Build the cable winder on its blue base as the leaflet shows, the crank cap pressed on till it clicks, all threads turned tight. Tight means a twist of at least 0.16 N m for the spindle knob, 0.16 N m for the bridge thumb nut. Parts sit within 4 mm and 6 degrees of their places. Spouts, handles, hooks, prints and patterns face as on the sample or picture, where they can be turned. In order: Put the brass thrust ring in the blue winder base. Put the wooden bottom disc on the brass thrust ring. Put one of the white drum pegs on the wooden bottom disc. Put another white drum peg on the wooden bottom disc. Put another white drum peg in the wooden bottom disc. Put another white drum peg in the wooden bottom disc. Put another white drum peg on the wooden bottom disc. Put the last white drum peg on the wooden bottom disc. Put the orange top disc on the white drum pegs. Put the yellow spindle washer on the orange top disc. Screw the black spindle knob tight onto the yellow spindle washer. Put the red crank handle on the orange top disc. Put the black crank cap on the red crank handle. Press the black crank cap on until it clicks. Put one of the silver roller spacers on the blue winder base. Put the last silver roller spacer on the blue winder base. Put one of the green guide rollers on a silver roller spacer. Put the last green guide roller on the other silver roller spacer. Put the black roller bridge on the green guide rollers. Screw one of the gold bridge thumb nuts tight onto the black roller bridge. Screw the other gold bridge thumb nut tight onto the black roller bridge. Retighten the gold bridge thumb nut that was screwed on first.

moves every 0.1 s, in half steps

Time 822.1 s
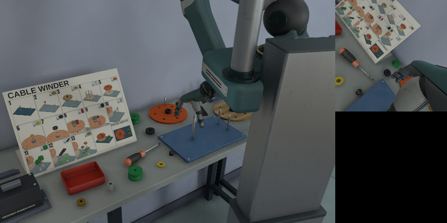C529 R525653508500600499424500565096t515488623i521606624m504606625e518522520

hold
B500500502
B500500508
B500500518
B500500527
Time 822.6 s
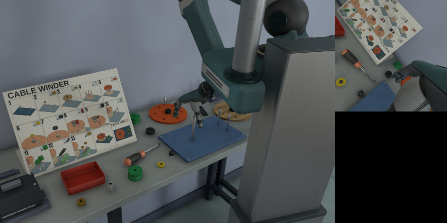C529 R523653507500600499422500563096t515488623i521606624m504606625e516522518

B500500535
B500500542
B500500550
R499500498 B500500557
B500500563
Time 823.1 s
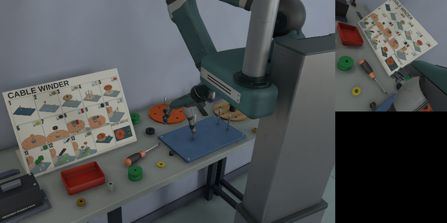C529 R514653495500600499412500548096t515488623i521606624m504606625e506522506

B500500568
B500500573
B500500578
B500500580
B500500582
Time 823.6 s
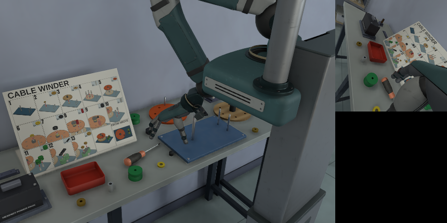C529 R505653474500600499402500521096t515488623i521606624m504606625e494522483

B500500583
B500500585
B500500584
B500500582
B500500579
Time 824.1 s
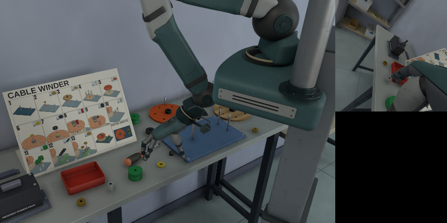C529 R502653448500600499400500491096t515488623i521606624m504606625e489522454

B500500576
B500500572
B500500567
B500500561
B500500555
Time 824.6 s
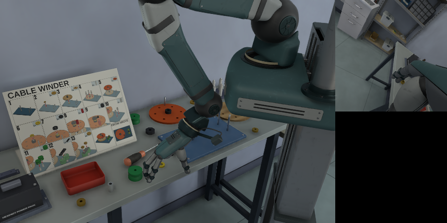C529 R506653428500600499406500466096t515488623i521606624m504606625e492522429

B500500548
B500500540
B500500532
B500500524
B500500515
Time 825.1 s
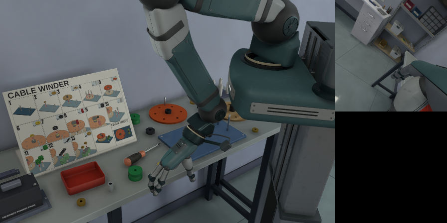C529 R510653419500600499411500454096t515488623i521606624m504606625e496522417

R500500503
B493500501
B480500500
B464500500
B452500500
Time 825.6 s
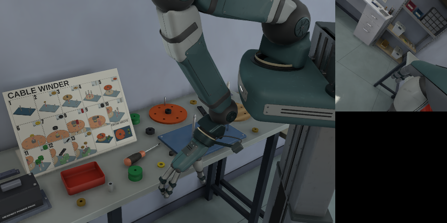C529 R520653417501600500411500454096t515488623i521606624m504606625e504522415

B444500500
B442500500
B444500500
B451500500
B462500500
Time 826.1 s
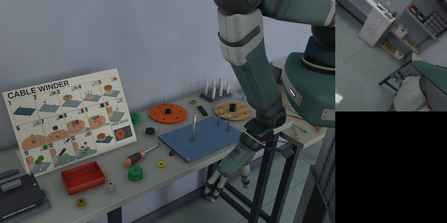C529 R549653414500600500411500454096t515488623i521606624m504606625e533522411

B477500500
B491500498
B499500489
B501500473
B501500456
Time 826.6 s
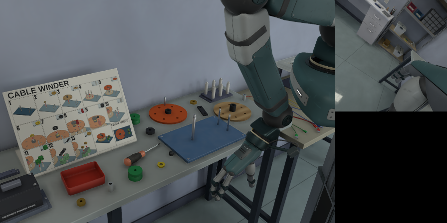C529 R551653417500600500409500459096t515488623i521606624m504606625e538522414

R501498502 B500500443
B500500435
B500500430
B500500431
R501500502 B500500436
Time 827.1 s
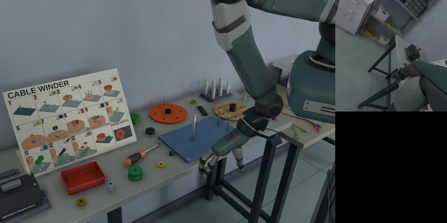C529 R546653436500600500402500482096t515488623i521606624m504606625e533522436

B500500446
B500500459
B500500475
R500500497
hold
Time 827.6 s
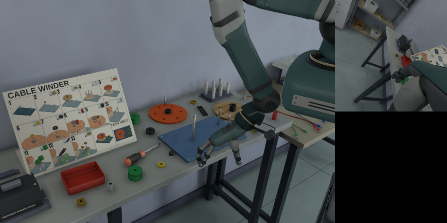C529 R545653445500600499400500492096t515488623i521606624m504606625e532522448

hold
hold
hold
hold
Ri499500500m500490500
Ri497500500m500466493
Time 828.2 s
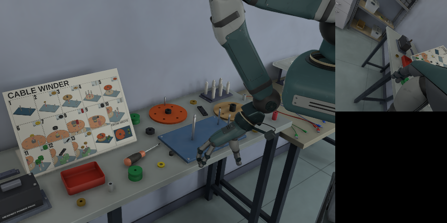C529 R545653445500600499400500492096t515488623i521606624m504604625e532522447

Ri495500500m501445471
Ri495500500m502451457
Rm502473462
hold
Rm500497492
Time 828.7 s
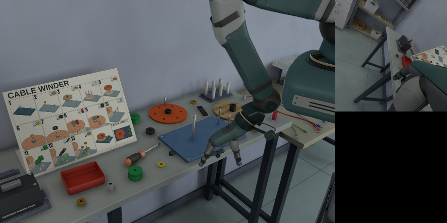C529 R545653445500600499400500492071t515488623i515605624m506544580e532522447

Rm500500495
Rm500501496
Rm500501497
hold
hold
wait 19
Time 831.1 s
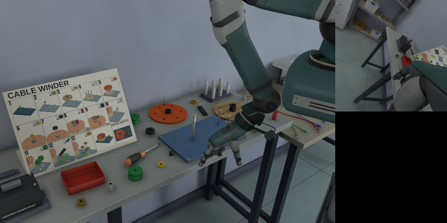C529 R545653445500600499400500492072t515488623i515605624m506544574e532522447

R483492499t500510501i500485501
R466480500t500512501i500483498
R452464509500506500500t500513500i500485495
R447452524497514500500t500510497i501486483
R448446550497522500500t500511491i500493489
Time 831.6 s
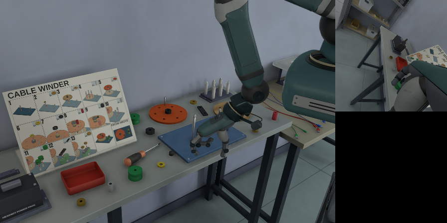C529 R534645448500600498400500499042t515505623i516580614m506544574e537510451

R453448571496530501500t501513483i500497492
R465456588496536501500t501511491i500499501
R478464595496538501500t500511501i502488494m500500498
R492472599496538501500t499499499i500499497m501500500
R503478600496538501500t499501498i500499500
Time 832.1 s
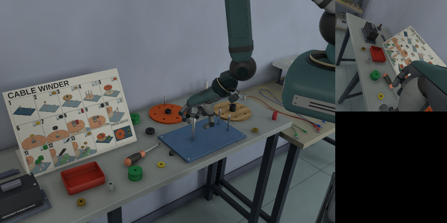C529 R528635471498600494405500532026t516518613i516574607m506544573e547495469

R512482597497538503500t500497493i499506500m500500501
R519486597497538503500
R526490596497538503500t500498497
R534494592497538503500i500501500
R541496588497538503500
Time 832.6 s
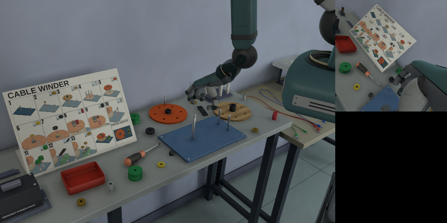C529 R534632495493599491422500563030t516516607i516579607m506544574e556492486

R546498584497538503500
R549500582497536503500
R548500580497536505500
R534500592497536505500
R517502606497534505500
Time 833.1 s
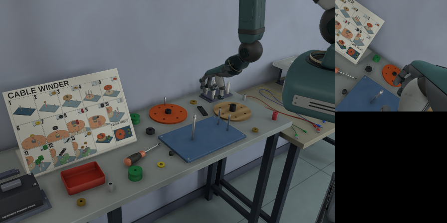C529 R543632514486599491445500583030t516516607i516579608m506544574e566492500

R505502614497532505500
R502500616498530507500
R502498616498528507500
R504500615498526507500
R504500615498524507500
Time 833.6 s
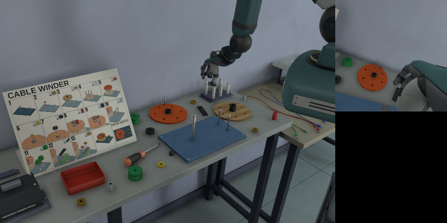C529 R543632548477597493472501596030t516516607i516579608m506544574e575494510

R502500614501524507500
R502500614501522507500
R502500614501520507500
R502498614501520507500
R502500614501518507500
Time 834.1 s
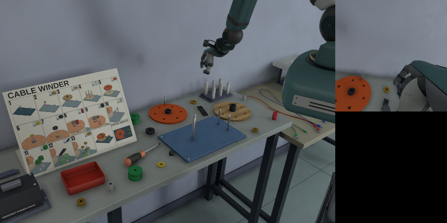C529 R542632578470595497491500600030t516516607i516579608m506544574e580501518

R502500614501518507500
R501500612501518507500
R501502612501516507500
R501504609501514507500
R501506599502512506500
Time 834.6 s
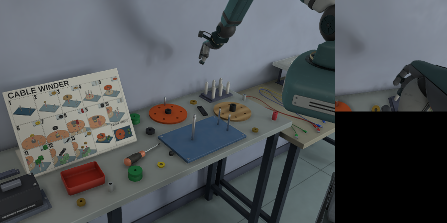C529 R541632608464593501506501600030t516516607i516579608m506544574e583514527

R502508582502510506500
R501510560501508504500
R501512541501506504500
R501510523
R501506510
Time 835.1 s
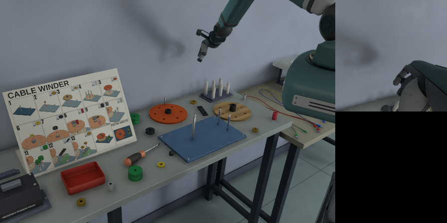C529 R541635620461592504511501599030t516516607i516579608m506544574e584525531

R503502503
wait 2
R500500500
hold
R500506500e500506500
R500518500e500518500
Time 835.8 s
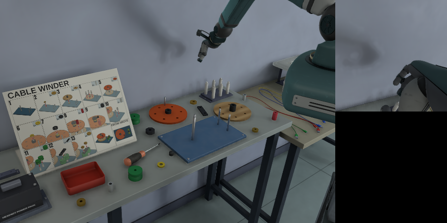C529 R541636620461592504511500599030t516516607i516579608m506544574e584525532

R500530500e500530500
R500540500e500540500
R500548500e500548500
R500554500e498552501
R500548500e498548501
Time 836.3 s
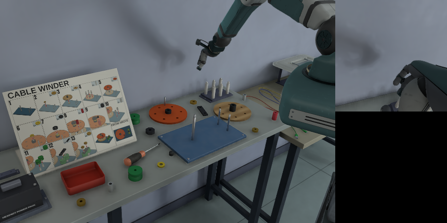C529 R541647620461592504511500599030t516516607i516579608m506544574e584537532

R500544500e500542500
R500538500e500538500
R500536500e500536500
R500534500e500536500
R500538500e500538500
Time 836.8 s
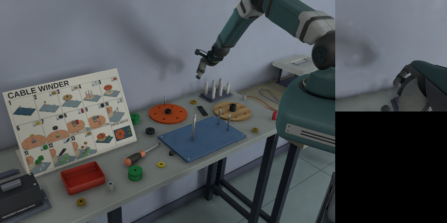C529 R541658620461592504511500599030t516516607i516579608m506544574e584547532

R500538500e500538500
R500536500e500536500
R500534500e502534499
R502536499e500538500
R502542499e500542500
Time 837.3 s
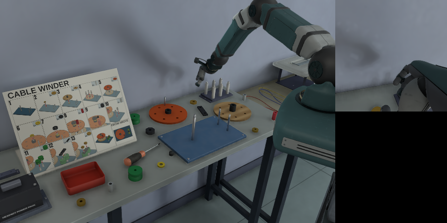C529 R541668620461592504511500599030t516516607i516579608m506544574e584557532

R500542500e500542500
R500540500e500542500
R500536500e502538499
R500528500e500530497
R500514500
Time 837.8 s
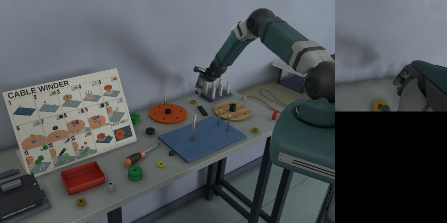C529 R541678620461592504511500599030t516516607i516579608m506544574e584568532

hold
hold
R504510499500500500500
R507520499
R507532499
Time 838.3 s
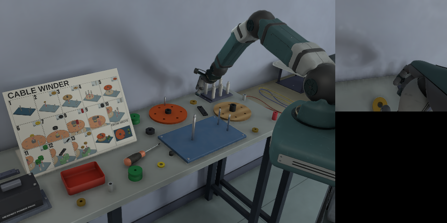C529 R542680620461592504512500599030t516516607i516579608m506544574e584569532

R504540499
R502538499
R500528500501500502500
R500516500
R500506500
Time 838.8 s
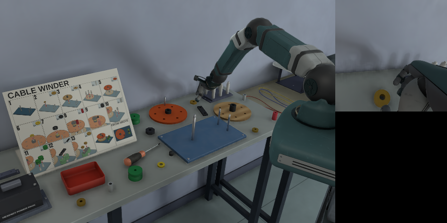C529 R542688620461592505512500599030t516516607i516579608m506544574e584576533

R500502500500500500500
hold
hold
hold
R490516506500498500500
R478532511
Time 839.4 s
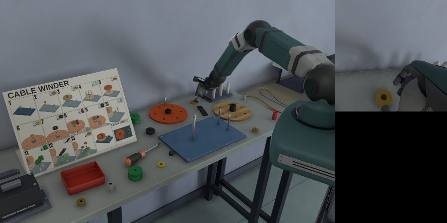C529 R541691621461592505511500599030t516516607i516579608m506544574e583578533

R481538508500498500500
R493532504
R500522500500500500500
R502514499
R500508500
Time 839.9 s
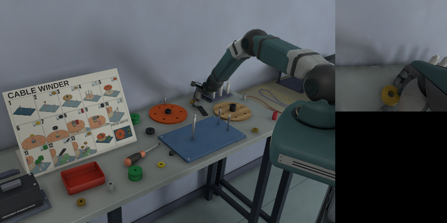C529 R539696622461592504511500599030t516516607i516579608m506544574e582586534

hold
hold
Rt500505500i500495500
hold
Ri501495500
Rt500504500i500495500
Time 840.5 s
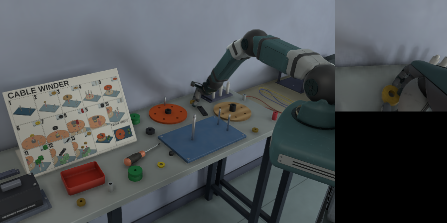C529 R539697622461592504511500599024t517519607i517573608m506544574e582586534

Ri501495500
Ri501495500
Rt499498500i500499500
Rt499501499i500498499m500500499
Ri500498499m500500497
R502504499t499503500i500497499
Rt499503500m500500497
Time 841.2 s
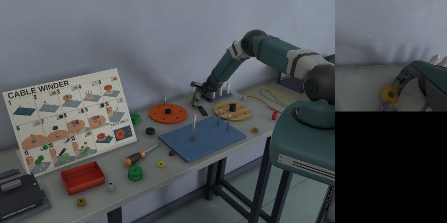C529 R539697622461592504511500599021t517521606i517570607m506544572e582586534

Rt499503500m500500497
hold
Ri501496499m500500497
hold
R500500500m500500497
R500494500
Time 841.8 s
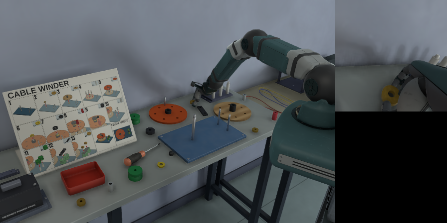C529 R539697622461592504511500599020t518522606i517570607m506544567e582586534

R502484499i500496499m500501498
R502474499t500501499i500497499m500501500
R500466497m500500501
R500456494m500499502
R498442486
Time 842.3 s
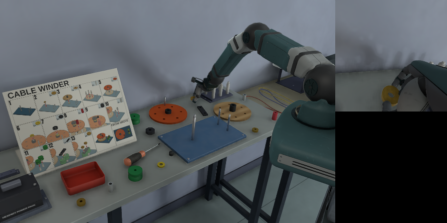C529 R539690621461592504511500599020t517522606i517570608m506544566e582579533

R498428476500498500500
R496420464500496500500
R494414450499496498500t500502499i501496499m500500499
R493418433499494498500m500501499
R492426420499494498500m500501498
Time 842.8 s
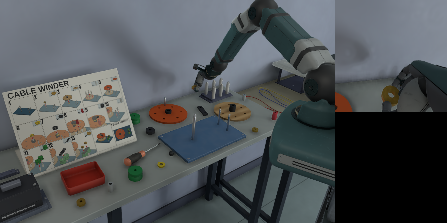C529 R539669610461592503507500600020t517522606i517570608m506544566e583555526

R491436413500492500500i500495499
R490448406500492500500
R488462400497490500500
R486474394497490500500
R486484391499488498500
